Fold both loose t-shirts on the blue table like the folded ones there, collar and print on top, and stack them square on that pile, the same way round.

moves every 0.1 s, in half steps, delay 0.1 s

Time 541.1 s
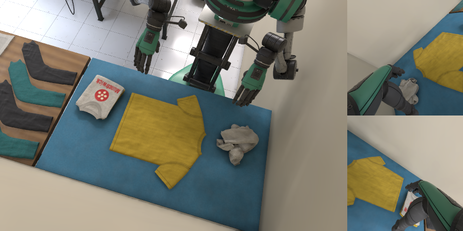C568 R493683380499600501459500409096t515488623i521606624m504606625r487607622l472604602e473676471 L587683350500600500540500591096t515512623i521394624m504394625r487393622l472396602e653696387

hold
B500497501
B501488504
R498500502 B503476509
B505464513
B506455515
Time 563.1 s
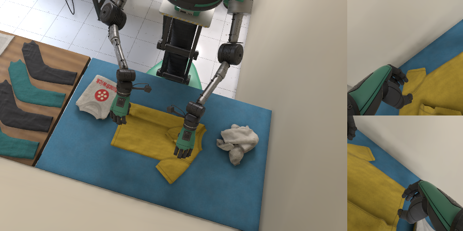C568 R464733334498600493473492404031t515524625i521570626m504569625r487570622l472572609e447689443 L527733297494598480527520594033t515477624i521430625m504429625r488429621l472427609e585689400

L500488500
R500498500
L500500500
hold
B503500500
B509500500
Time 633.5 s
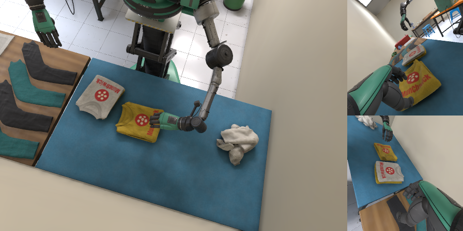C568 R382703418500600500532500405046t515516624i521577625m504577625r487577622l472579609e374650523 L505735330467594509590534474052t515486624i521420625m504417625r488418622l473416609e570687393

L494520501
L496520501
L496518501
L496518501
L496518501
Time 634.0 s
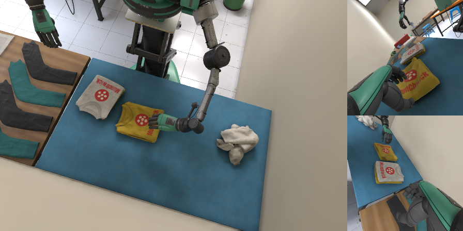C568 R382703418500600500532500405046t515516624i521577625m504577625r487577622l472579609e374650523 L504740330467594510590534474055t515488624i521419625m504418625r488418622l472416609e567689393

L496520501
L498518502
L498518502
L498516500
L498514500
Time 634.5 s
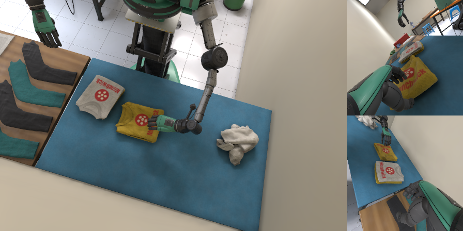C568 R382703418500600500532500405046t515516624i521577625m504577625r487577622l472579609e374650523 L503745331467594510590535474055t515488624i521419625m504418625r488418622l472416609e565691393

L498514500
L500514502
L500510502
L500508500
hold
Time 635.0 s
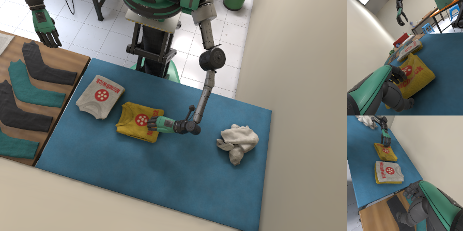C568 R382703418500600500532500405046t515516624i521577625m504577625r487577622l472579609e374650523 L502749331467594510590535474055t515488624i521419625m504418625r488418622l472416609e563693393

hold
hold
L496502501499498494500t500495500i500505500m500505500r500505500l500505500
L492506503496498487500
L492506503496500485500t500495500i500505500m500505500r500505500l500505500
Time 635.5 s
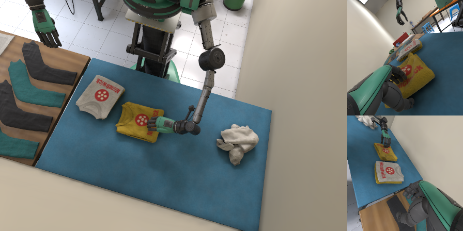C568 R382703418500600500532500405046t515516624i521577625m504577625r487577622l472579609e374650523 L502750331468594509591533475053t515487624i521420625m504419625r488419622l472417609e563693393

L492506503496500485500t500496500i500505500m500505500r500505500l500505500
L490504503496500487500t500496500i500505500m500505500r500505500l500505500e505488497
L492502503497500490500t500496500i500505500m500505500r500505500l500505500e505490497
L494502501t500496500i500504500m500505500r500506500l500505500
L496502501500500500500t500496500i500505500m500505500r500506500l500505500
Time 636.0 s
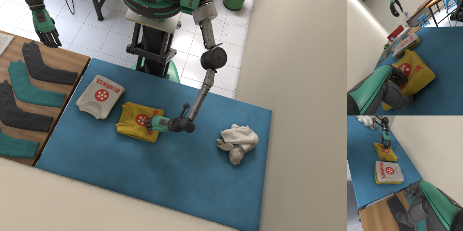C568 R382703418500600500532500405046t515516624i521577625m504577625r487577622l472579609e374650523 L500751331480598505594520474037t515480624i521428625m504427625r488427622l472426609e565691393

L496500501500500502500t500496500i500505500m500505500r500506500l500505500
L496502501501500504500t500495500i500505500m500505500r500506500l500505500
L496502501t500495500i500505500m500505500r500506500l500505500
L496502501502500502500t500495500i500505500m500505500r500506500l500505500
L496502501500500502500t500495500i500505500m500505500r500506500l500505500
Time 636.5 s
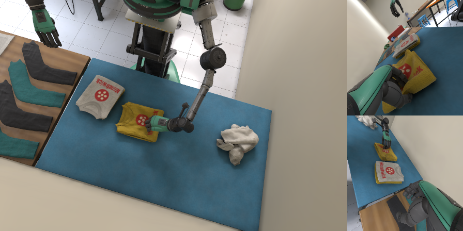C568 R382703418500600500532500405046t515516624i521577625m504577625r487577622l472579609e374650523 L499752332479598506594522474025t515474625i521435625m504435625r488436622l472434609e564691393

L496502501499500504500t500495500i500506500m500506500r500506499l500505500
L496502501t500495500i500506500m500506500r500506499l500505500
L496502501502500502500t500494500i500506500m500506500r500506500l501505500
L496504501502500502500t500494500i500507500m500506500r500505500l501505500
L496504501502500502500t500493499i500507499m500506499r500505500l500505500
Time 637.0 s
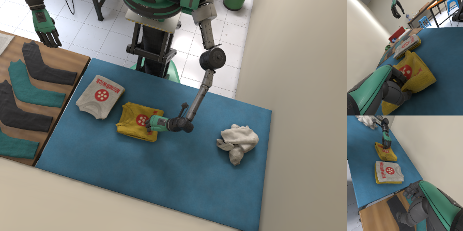C568 R382703418500600500532500405046t515516624i521577625m504577625r487577622l472579609e374650523 L497752332476597506593525474011t515468625i521442626m504442626r488445622l472442609e563692393

Lt500493499i500508499m500507499r500506499l500505500
Lt500493499i500508498m500507499r500506500l500505500
Lt501493499m500506499l500505500
L502506500t501492498m500503498
Lt502479493i498512496m501506497
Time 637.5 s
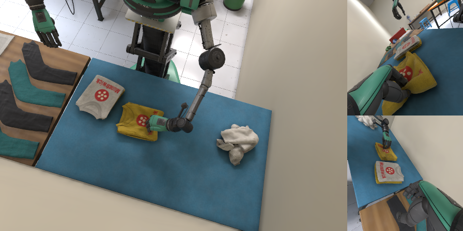C568 R382703418500600500532500405046t515516624i521577625m504577625r487577622l472579609e374650523 L496751332475597507593526474002t514465625i522448626m504448626r487452622l472449609e563692393

Lt504468486i498518492m501509495r500501499
Lt505465484i498521491m501511495
Lt505466484
hold
hold
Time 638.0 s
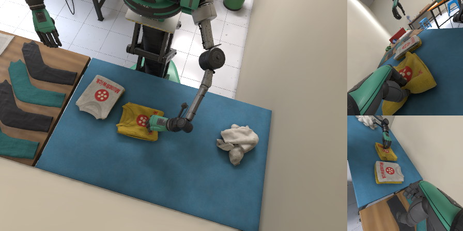C568 R382703418500600500532500405046t515516624i521577625m504577625r487577622l472579609e374650523 L496751333475597507593526474000t514463625i520448626m503449626r487452622l472451609e563692393

L502498500500500500500
L502490500500500502500
L500484500502500502500
L498478500501500504500
L496472499501500504500
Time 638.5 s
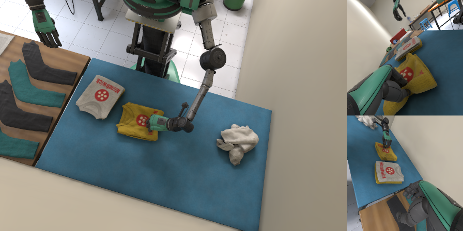C568 R382703418500600500532500405046t515516624i521577625m504577625r487577622l472579609e374650523 L496748332473596507592528474000t514463625i520448626m503449626r487453622l472451609e564692393

L496472501501500504500
L496470501501500504500
L496470501501500504500
L494468501501500504500
L492468501501500504500
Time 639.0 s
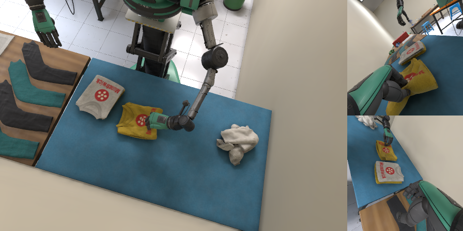C568 R382703418500600500532500405046t515516624i521577625m504577625r487577622l472579609e374650523 L495741333470595509591531474000t514463625i520448626m503449626r487453622l472451609e566691393

L492466501501500506500
L492466503501500506500
L492466503501500506500e508488497
L490464503501500506500
L490462503503498506500
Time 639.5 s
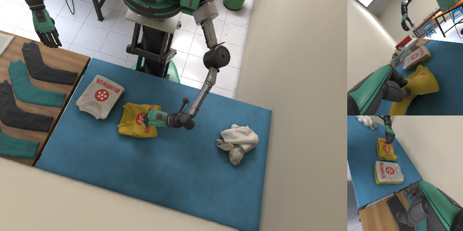C568 R382703418500600500532500405046t515516624i521577625m504577625r487577622l472579609e374650523 L492731333464593510589537475000t514463625i520448626m503449626r487453622l472451609e568688392

L487462506503498506500
L483462506501498506500
L481460505501496506500
L481460505501496506500
L479460507501496506500
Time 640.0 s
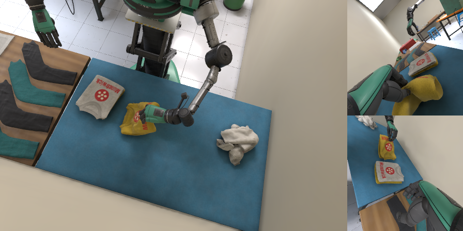C568 R382703418500600500532500405046t515516624i521577625m504577625r487577622l472579609e374650523 L488722335459591510588542478000t514463625i520448626m503449626r487453622l472451609e569687393

L477460507501496506500
L475460509501496506500
L475462509501496506500
L475464509501496506500
L475466507501496506500e501490496
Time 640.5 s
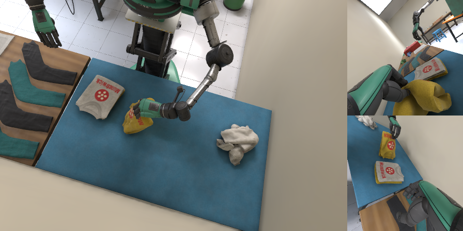C568 R382703418500600500532500405046t515516624i521577625m504577625r487577622l472579609e374650523 L481711337454588509586547482000t514463625i520448626m503449626r487453622l472451609e570686393

L477468507501496506500
L477472507501494506500
L479476507501490504500
L479476509501486504500
L481476509499484504500
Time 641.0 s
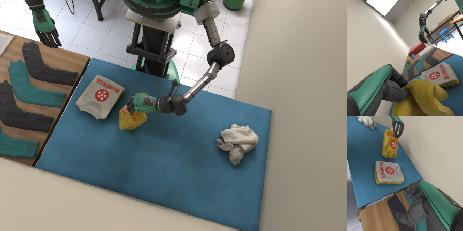C568 R382703418500600500532500405046t515516624i521577625m504577625r487577622l472579609e374650523 L475704338450586507585551488000t514463625i520448626m503449626r487453622l472451609e571685392

L481478509500484502500
L481478509500484502500
L481480509499484504500
L481482509499484504500
L481482509500484502500
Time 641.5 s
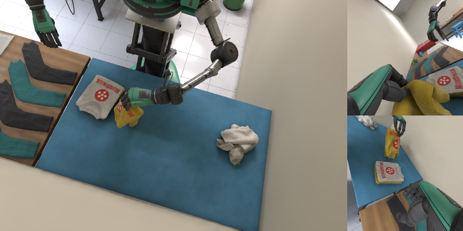C568 R382703418500600500532500405046t515516624i521577625m504577625r487577622l472579609e374650523 L469698341447585499585553500000t514463625i520448626m503449626r487453622l472451609e575684394

L482482510500484502500
L482484510499486504500
L485486508499486504500
L485488508500486502500
L484488510500486502500e508480497
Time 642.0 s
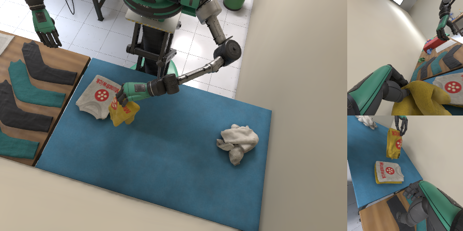C568 R382703418500600500532500405046t515516624i521577625m504577625r487577622l472579609e374650523 L464694342446584491583555512000t513463625i520448626m503449626r487453622l472451609e578682395

L484488510500488502500
L487490508500488502500
L487492508500490502500
L487492506500490502500
L489494507500490502500
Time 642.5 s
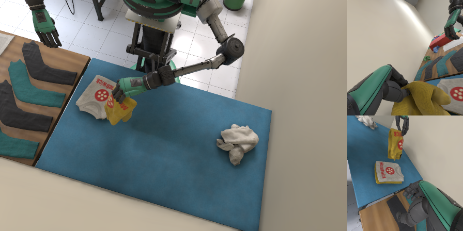C568 R382703418500600500532500405046t515516624i521577625m504577625r487577622l472579609e374650523 L460692345446583485580556522000t513463625i520448626m503449626r487453622l472451609e580678394

L491494507500490502500
L491496507500492502500
L493496505500494502500
L495496503
L498498502500498500500
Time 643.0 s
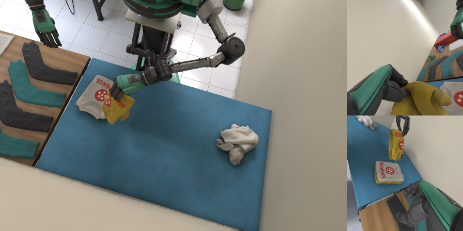C568 R382703418500600500532500405046t515516624i521577625m504577625r487577622l472579609e374650523 L458690346445582481577558527000t513463625i520448626m503449626r487453622l472451609e580677394

L500500500
hold
hold
hold
hold
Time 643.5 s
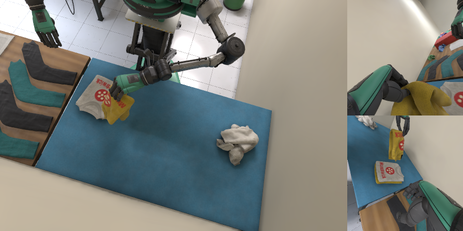C568 R382703418500600500532500405046t515516624i521577625m504577625r487577622l472579609e374650523 L458691346446582481577557527000t513463625i520448626m503449626r487453622l472451609e580677394

hold
hold
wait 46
L494500501500496500500
L486500500500494500500
L480500501500492500500
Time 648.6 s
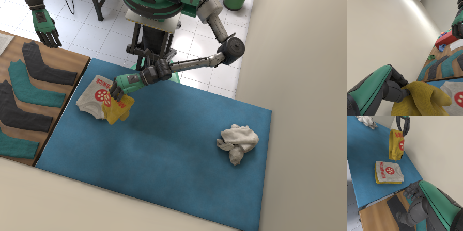C568 R382703418500600500532500405046t515516624i521577625m504577625r487577622l472579609e374650523 L457691346446582480577557529000t513463625i520448626m503449626r487453622l472451609e579677394

L478500501500490500500
L476502501500488500500e479506491
L474502500500486500500
L471500502500484500500
L469500502500484500500
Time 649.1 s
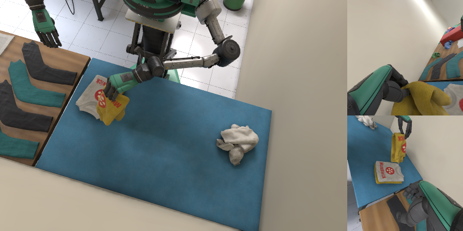C568 R382703418500600500532500405046t515516624i521577625m504577625r487577622l472579609e374650523 L451691346448582475574557536000t513463625i520448626m503449626r487453622l472451609e574679392

L468500500500484500500
L466502499500482500500
L464500499498482500500
L464502501498482500500
L464500501500482500500
